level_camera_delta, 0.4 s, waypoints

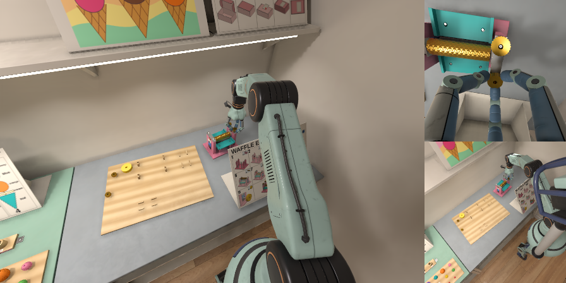R 130 610 683, 0 100 0, 99 0 12, 21, tips 0 -18 146, 16 9 146, -16 9 146. Base. Camera 754, 0 72 69, 100 0 0

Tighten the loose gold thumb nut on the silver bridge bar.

R500499500500597500486t500509496i488494494m512493493 B500500500
